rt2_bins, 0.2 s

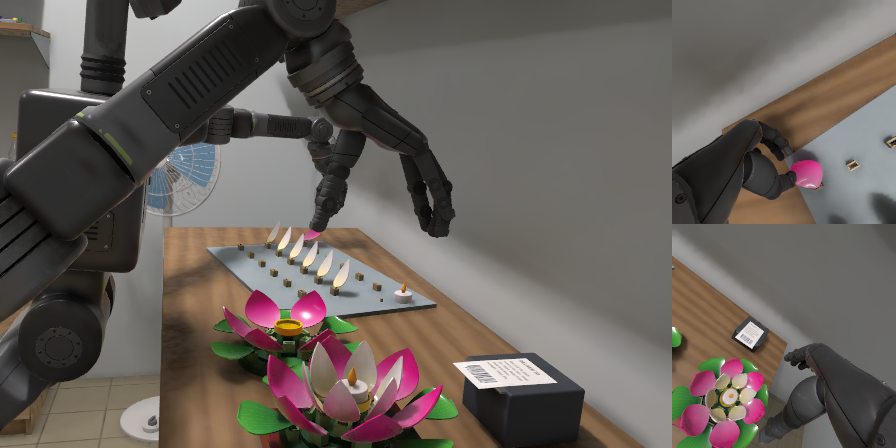R 329 -461 303, 0 0 -100, 100 0 0, 96, tips 15 -12 123, 21 106 124, 4 106 125, -13 107 122, -28 104 102. L 538 591 111, -34 -7 -94, -92 -20 35, 22, tips 15 -29 124, 24 -65 125, 6 -65 125, -10 -41 66, -21 -39 60. Base. Camera 129 -1041 425, 26 94 -21, 97 -25 6

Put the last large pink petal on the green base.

0 128 128 128 128 128 128 0 128 128 128 128 128 128 128 128 128 128 128 128 128 128 128 128 128 125 128 128 128 197 128 128 128 128 128 128 128 128 128 128 128 128 128 128 128 128 128 128
